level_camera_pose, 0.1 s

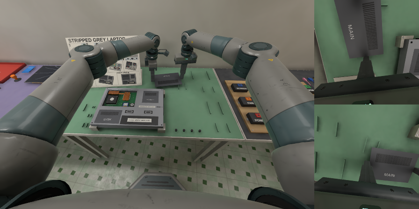R 175 515 655, 1 100 0, -100 1 -9, 0. L -32 523 636, -1 100 0, 10 0 -100, 0. Base. Camera 547, 0 79 62, 100 0 0
R544629414501600500400501491000 L492631409499600500510500400000 B500500500

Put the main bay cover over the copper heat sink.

R540617412500600500401500485000 L491620405501600500516500401000
